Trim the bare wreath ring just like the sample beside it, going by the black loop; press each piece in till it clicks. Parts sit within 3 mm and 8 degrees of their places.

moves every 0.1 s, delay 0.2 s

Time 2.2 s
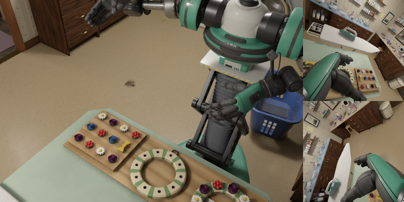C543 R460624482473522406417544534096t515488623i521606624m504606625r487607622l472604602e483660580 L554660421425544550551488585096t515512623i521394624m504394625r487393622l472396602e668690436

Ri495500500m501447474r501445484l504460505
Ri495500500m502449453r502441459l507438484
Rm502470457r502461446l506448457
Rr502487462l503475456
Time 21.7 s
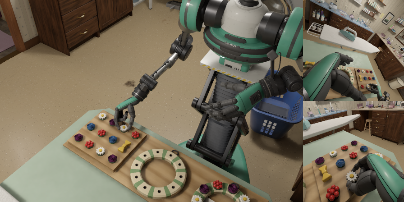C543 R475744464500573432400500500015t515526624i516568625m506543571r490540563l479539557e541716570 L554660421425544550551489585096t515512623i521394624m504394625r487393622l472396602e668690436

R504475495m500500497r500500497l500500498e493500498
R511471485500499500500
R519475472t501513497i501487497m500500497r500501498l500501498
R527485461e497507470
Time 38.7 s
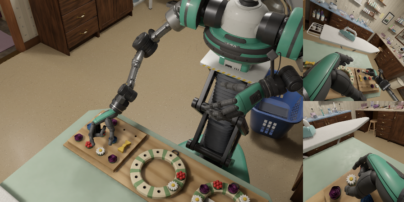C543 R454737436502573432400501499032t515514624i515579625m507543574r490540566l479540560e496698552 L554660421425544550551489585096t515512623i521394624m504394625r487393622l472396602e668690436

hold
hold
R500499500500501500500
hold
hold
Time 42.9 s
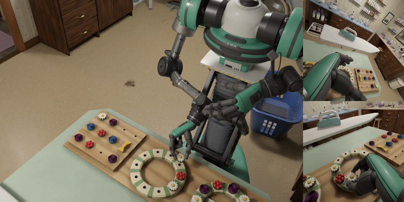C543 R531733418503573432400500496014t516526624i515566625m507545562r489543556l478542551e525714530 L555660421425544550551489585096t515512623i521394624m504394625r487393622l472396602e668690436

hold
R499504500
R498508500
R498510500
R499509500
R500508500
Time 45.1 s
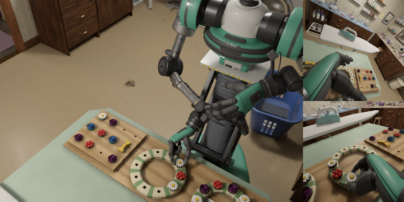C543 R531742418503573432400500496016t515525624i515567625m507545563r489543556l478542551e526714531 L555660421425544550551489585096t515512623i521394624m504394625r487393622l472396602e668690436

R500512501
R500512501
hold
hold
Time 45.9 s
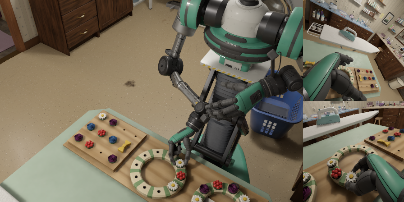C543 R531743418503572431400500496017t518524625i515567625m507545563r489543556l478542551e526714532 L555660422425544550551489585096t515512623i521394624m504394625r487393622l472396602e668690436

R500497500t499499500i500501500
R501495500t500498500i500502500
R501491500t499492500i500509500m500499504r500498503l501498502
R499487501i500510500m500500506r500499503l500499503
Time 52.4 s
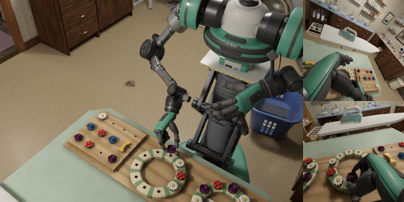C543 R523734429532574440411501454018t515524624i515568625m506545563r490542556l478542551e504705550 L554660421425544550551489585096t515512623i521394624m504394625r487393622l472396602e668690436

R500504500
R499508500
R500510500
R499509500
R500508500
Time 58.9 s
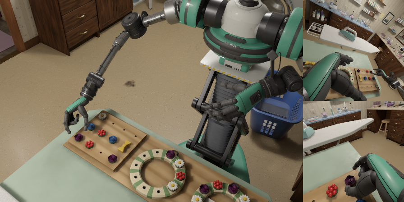C543 R427739454517571432402502478033t515514624i515580626m506544574r490540566l478539560e483678562 L554660421425544550551489585096t515512623i521394624m504394625r487393622l472396602e668690436

R503518492t500505500i500495500
R501513495t500505500i500494500
R500507499t500505500
Rt500504500i500494500
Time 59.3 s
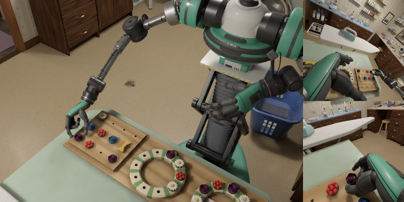C543 R428743452516571432402501478026t515518625i515575626m506544574r490540566l478539560e484681559 L554660421425544550551489585096t515512623i521394624m504394625r487393622l472396602e668690436

R500500500t500505500i500494500
Rt500505500i500494500
Rt500506498i500494498m500500499r500500499l501500499
Rt501512497i501488496m500500497r500500497l501500497
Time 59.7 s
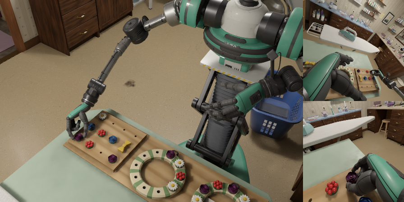C543 R428745451516571432402501478019t515523625i515570626m506544574r490540566l478539560e485682558 L554660421425544550551489585096t515512623i521394624m504394625r487393622l472396602e668690436

Rt501518495i502483494
Rm500500497r500500497l501500497
Rm500500497r500500497l501501497
R500495501m500500497r500500497
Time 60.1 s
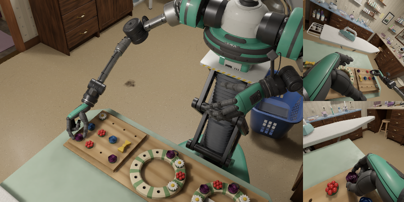C543 R428745451516571432402501478017t515524624i515568625m506544572r490540563l479539557e485683558 L554660421425544550551489585096t515512623i521394624m504394625r487393622l472396602e668690436

R500486501i503484496m500500497r500500497l500500498
R505476497500499500500m500500497r500500497l500500498
R514470490500496500500
R524474482500493500500t502517496m500500497r500501498l500501498e494488501
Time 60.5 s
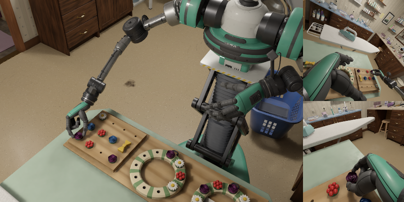C543 R428742451516571432402501478017t515524624i515568625m506544568r491540560l479540554e485682559 L554660421425544550551489585096t515512623i521394624m504394625r487393622l472396602e668690436

R534484474500491500500
R541494469500491500500
R544499466500491499500m500501498r499501499l500501499
R543500467500492499500
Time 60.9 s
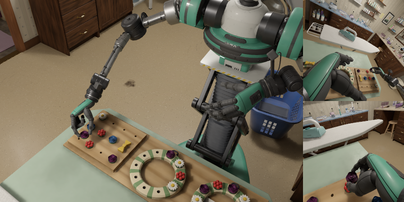C543 R437734445521571433404501471017t515524624i516568625m506544565r491540558l479540552e483678559 L555660421425544550551489585096t515512623i521394624m504394625r487393622l472396602e668690436

R542500467500492500500
R543500467500491500500r500501499l500501499
R543500467500491500500e505508477
R543500468500491500500e506507476
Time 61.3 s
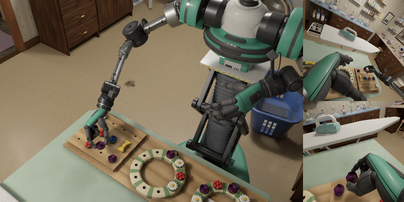C543 R456733430530571437409501458017t515524624i516568625m506545563r490541557l478541551e485683553 L554660421425544550551489585096t515512623i521394624m504394625r487393622l472396602e668690436

R543499468500492500500e507508475
R543499467500492500500e508509473
R543500467500492500500e509508472
R542499467499492500500
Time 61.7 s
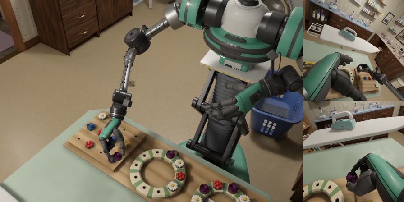C543 R474733417538571441415501448017t515524624i516568625m506545563r490542556l478542551e487687543 L554660421425544550551489585096t515512623i521394624m504394625r487393622l472396602e668690436

R542500468500491500500
R542500468500491500500
R543499467500492500500t503517496r500501500
R541500469500493500500
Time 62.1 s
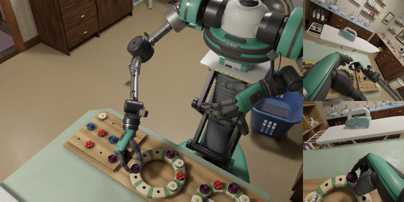C543 R489734405544571445421501439017t515524624i516568625m506545563r490542556l478542551e491690531 L554660421425544550551489585096t515512623i521394624m504394625r487393622l472396602e668690436

R535500473500493500500
R526502480500495500500e510496478
R518503487500496500500
R510503493
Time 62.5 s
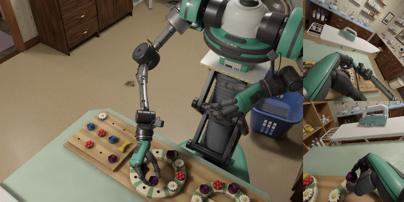C543 R507734391550571451429502430017t516524624i516568625m506545563r490543556l478542551e497691518 L555660421425544550551489585096t515512623i521394624m504394625r487393622l472396602e668690436

hold
hold
hold
hold
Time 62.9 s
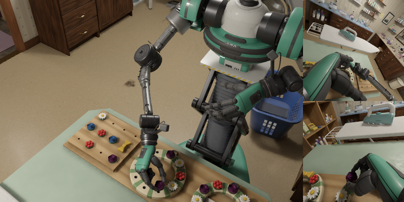C543 R511735389551571452431502428017t516524624i516568625m506545563r490543556l478542551e500690514 L554660421425544550551489585096t515512623i521394624m504394625r487393622l472396602e668690436

R498503500
R497507500
R498510500
R499510500
R500509500500500501500
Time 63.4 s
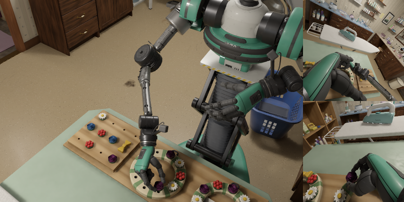C543 R510736389551571452431502428017t516524624i516568625m506545563r490543556l478542551e500690514 L554660421425544550551489585096t515512623i521394624m504394625r487393622l472396602e668690436

R501507500
R501506500
R500505500
R500505500
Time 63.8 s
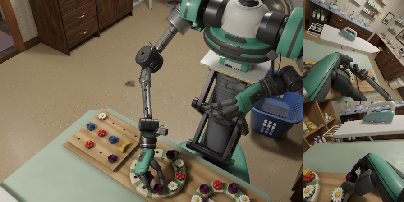C543 R510740389551572452431501428017t516524624i516568625m506545563r490543556l478542551e501691513 L554660421425544550551489585096t515512623i521394624m504394625r487393622l472396602e668690436

R500504501
R500503500
hold
hold
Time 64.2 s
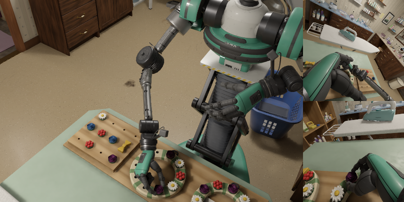C543 R510742389551572452431501428017t516524624i516568625m506545563r490543556l478542551e502691513 L554660421425544550551489585096t515512623i521394624m504394625r487393622l472396602e668690436

hold
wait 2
R500498500
hold
hold
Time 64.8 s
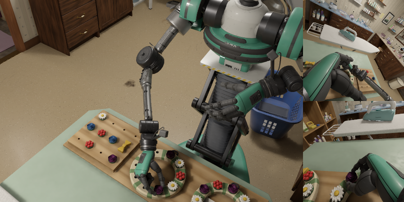C543 R510742389551572452431501428017t516524624i516568625m506545563r490543556l478542551e502691513 L554660421425544550551489585096t515512623i521394624m504394625r487393622l472396602e668690436

hold
R499501501t502521494i502480494
Rt503530489i504471489l500500501
R500503500t503532488i504470488
R500505500i503469487
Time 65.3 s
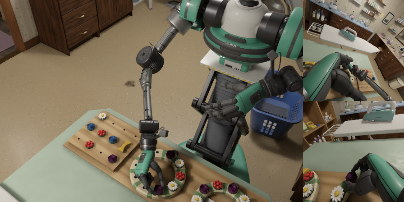C543 R510742389551572452431501428017t516524624i516568625m506545563r490543556l478542551e502691513 L554660421425544550551489585096t515512623i521394624m504394625r487393622l472396602e668690436

R500507500i499468487
R499508501t508530489i497468486l501500499
R499510501500500500500
R500511502i506469488
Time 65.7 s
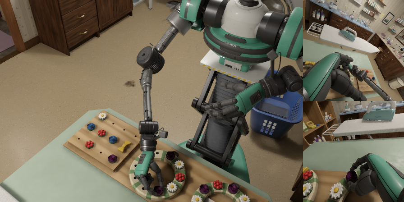C543 R510743389551571452431501428015t513526624i522568626m506545563r490543556l478542551e502691512 L554660421425544550551489585096t515512623i521394624m504394625r487393622l472396602e668690436

R501510502
hold
Rt502531489i506469488
hold
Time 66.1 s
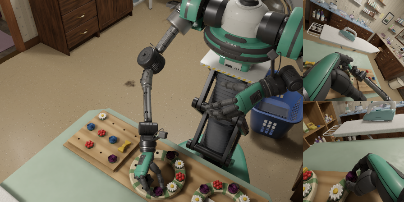C543 R510744388551570451431499428016t518526624i514568625m506545563r490543556l478542551e503692512 L555660421425544550551489585096t515512623i521394624m504394625r487393622l472396602e668690436

hold
R500508503t500516496i503483496
R500506503t500501500i500499500
R500504503t500499500i500501500
R501502502t499498500i499501500
R501498501i500501500
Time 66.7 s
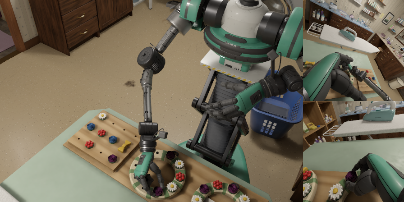C543 R509744388551571451431499428017t519525624i515569625m506545563r490543556l478542551e503692512 L555660421425544550551489585096t515512623i521394624m504394625r487393622l472396602e668690436

R501496501t499497500i500501500
R500492500t498490500i501507500m500499504r500499502l500498503
R499488501t498491500i501510499m500498507r500498506l500499503
R495481505500502500500t497493500i500508499m500498508r500499505l501498506
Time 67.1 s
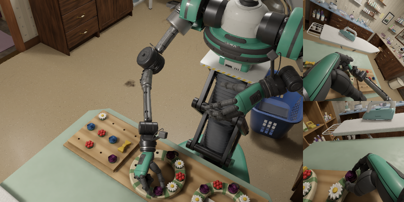C543 R510744389551571452431501428020t519523624i514572626m506545563r490543556l478542551e502692513 L554660421425544550551489585096t515512623i521394624m504394625r487393622l472396602e668690436

R488477511500504500500i500502500m500500506r500499503l500499503
R476482520500507500500m500501504r500500502e484498523
R465491529501509500500t499500500m500501503r500500502l500500502
R459498534501509500500i500499500r500500502l500500503
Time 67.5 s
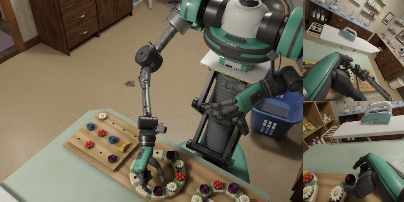C543 R507738391549571450429501430033t516514624i515581625m506543571r490541561l479540556e500692516 L555660421425544550551489585096t515512623i521394624m504394625r487393622l472396602e668690436

R459499535500509500500r500500502l500500502
R459500534500509500500r500500502l500500502
R459500534501510500500
R459500533501510500500r500499501e488494530
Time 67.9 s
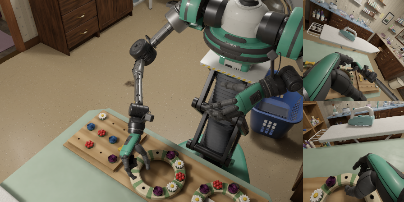C543 R492735403542572445420501440032t515514624i515580625m506544574r490541564l478540558e493691529 L554660421425544550551489585096t515512623i521394624m504394625r487393622l472396602e668690436

R459500533500510500500r500499501e489492529
R458500534500509500500
R458499534500509500500
R459500534501510500500l501499500
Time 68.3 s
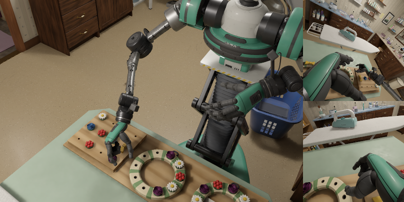C543 R477735415535573441413501450032t515514624i515579625m506544574r490540565l478540559e489690542 L555660421425544550551489585096t515512623i521394624m504394625r487393622l472396602e668690436

R460500533501510500500
R459499533501510501500
R459500533500510501500
R464501530500509500500e495489517
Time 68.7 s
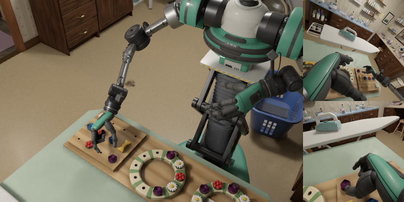C543 R458735430526573437407501464032t515514624i515579625m506544574r490540566l479539559e487687552 L554660421425544550551489585096t515512623i521394624m504394625r487393622l472396602e668690436

R470503525500507500500
R479505517501505500500
R488508510501503500500
R495506504500502500500
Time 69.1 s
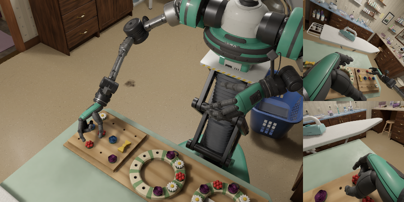C543 R445735441518573434403501474032t515514624i515579625m506544574r490540566l479539559e485683559 L554660421425544550551489585096t515512623i521394624m504394625r487393622l472396602e668690436

hold
hold
hold
R502508495t500505500i500495500
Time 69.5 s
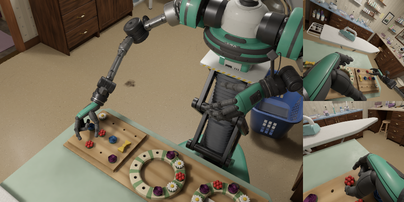C543 R440738445515573434402501479032t515514624i515579625m506544574r490540566l479539559e486683560 L554660421425544550551489585096t515512623i521394624m504394625r487393622l472396602e668690436

R503516491
R503519491t500505500i500495500
R501514495t500504500i500495500
R500507498t500504500i500495500
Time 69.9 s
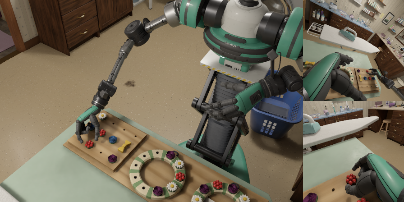C543 R440741444515573434402501478027t515517624i515576625m506544574r490540566l479539559e486685558 L554660421425544550551489585096t515512623i521394624m504394625r487393622l472396602e668690436

Rt500504500i500495500
R500500500t500504500i500495500
Rt500504500i500495500
Rt500502499i500497499
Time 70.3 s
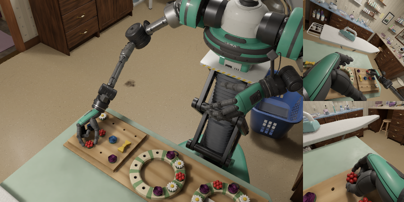C543 R440745442515573434402501478020t515522624i515571625m506544574r490540566l479539559e488687555 L554660421425544550551489585096t515512623i521394624m504394625r487393622l472396602e668690436

Rt500509498i501491498m500500498r500501498l500501499
Rt501515496i502485495m500500497r500500497l500500497
Rt501517496i502484495m500500497l501500497
Rt501517496i502483495m500500497r500500497l501500497
R501494500i502484496m500500497r500500497
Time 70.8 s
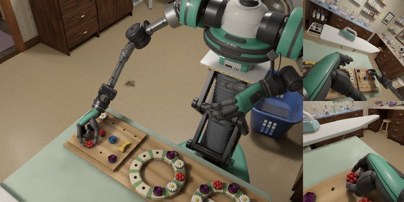C543 R441745442515573434402501479017t515523624i515568625m507544573r490540564l479539558e488688555 L554660421425544550551489585096t515512623i521394624m504394625r487393622l472396602e668690436

R501485500m500500497l500500498
R506476500m500500497r500500497l500500498
R516470499
R530474497501499500500t502517496m500500497r500501497l500501498
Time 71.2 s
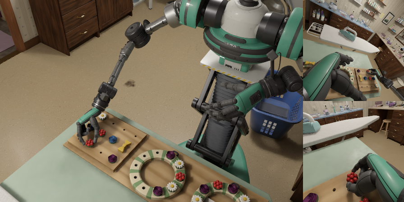C543 R441741442515573434402501479017t515524624i515568625m507544568r491540561l479539555e487687556 L554660421425544550551489585096t515512623i521394624m504394625r487393622l472396602e668690436

R542484494e502500508
R551495493500498500500m500500497r499501498l500501498e505507505
R554499492e508511502
R554501493
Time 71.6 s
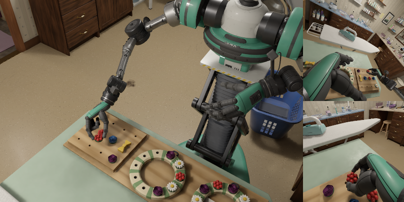C543 R454733441515574434402501478017t515524624i515568625m507544565r491541558l479540553e487685560 L554660421425544550551489585096t515512623i521394624m504394625r487393622l472396602e668690436

R554500493500499500500m500501499r500501499l500501499
R554501493
R554500493
R554501493500499499500r500502499e513516491
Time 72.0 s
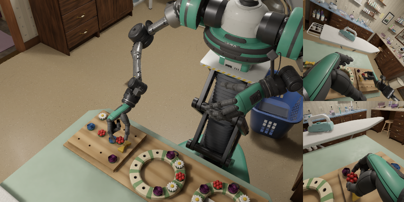C543 R476732438516574434403500477017t515524624i515568625m507544563r490541556l478541551e491690560 L554660421425544550551489585096t515512623i521394624m504394625r487393622l472396602e668690436

R553500493
R550500493500498500500
R544501495
R534503496
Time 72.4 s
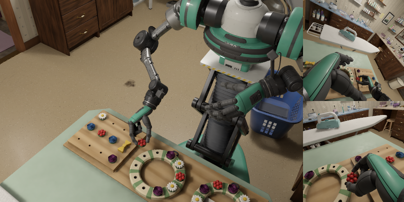C543 R497732435517573434403500476017t515524624i515568625m507545563r490543556l478542551e497698557 L554660421425544550551489585096t515512623i521394624m504394625r487393622l472396602e668690436

R523504497
R513504498
hold
hold
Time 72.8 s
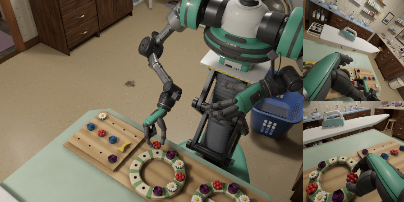C543 R509733433517573434403500475017t515524624i515568625m507545563r490543555l478541551e503703553 L555660421425544550551489585096t515512623i521394624m504394625r487393622l472396602e668690436

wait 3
R500500500
hold
hold
R500504499e498499498
R499508498
R499510498
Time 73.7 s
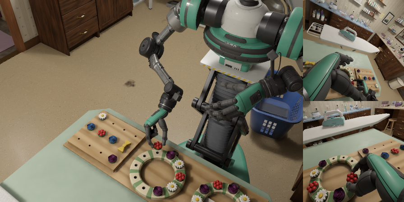C543 R510734433517573434403500475017t515524624i515568625m507545563r490543555l478541551e503704553 L554660421425544550551489585096t515512623i521394624m504394625r487393622l472396602e668690436

R500509499
R500508500
R500506500
R500505500
